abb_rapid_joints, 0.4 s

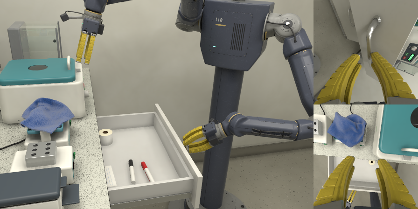R joints 119 -25 116 92 49 73 147, 663 -400 416, 21 -19 -96, -74 -67 -3, 61. L joints 26 34 -66 114 -149 41 -93, 438 -38 34, 28 -79 -54, 38 -42 82, 27. Camera 1481 340 729, -81 -41 -42, -47 88 4
T_ROB_R: MoveAbsJ [119.0,-24.5,115.7,92.0,48.8,73.1,147.0], vmax, fine, tool0;
T_ROB_R: g_MoveTo 60.9;
T_ROB_L: MoveAbsJ [26.0,33.9,-66.4,114.0,-148.6,41.0,-93.5], vmax, fine, tool0;
T_ROB_L: g_MoveTo 26.6;

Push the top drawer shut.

T_ROB_R: MoveAbsJ [119.1,-24.0,116.0,91.3,48.0,72.9,147.6], vmax, fine, tool0;
T_ROB_R: g_MoveTo 60.3;
T_ROB_L: MoveAbsJ [25.8,34.1,-66.6,114.0,-148.5,40.8,-93.5], vmax, fine, tool0;
T_ROB_L: g_MoveTo 22.1;
